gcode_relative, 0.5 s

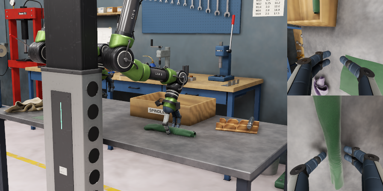R 235 -273 21, 13 1 -99, 99 4 13, 44, tips 0 -31 145, 12 30 146, -12 30 146. L 314 195 135, 48 0 -88, -88 0 -48, 23, tips 0 20 146, 12 -19 147, -12 -20 146. Base. Camera -1127 -1137 458, 79 59 -17, 60 -80 0

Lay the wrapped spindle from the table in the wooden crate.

T1 G91 G1 X0.4 Y-5.9 Z-3.2 A0.0 B2.4 C0.0 S43.5
T2 G91 G1 X0.0 Y0.0 Z0.0 A0.0 B0.0 C0.0 S23.2
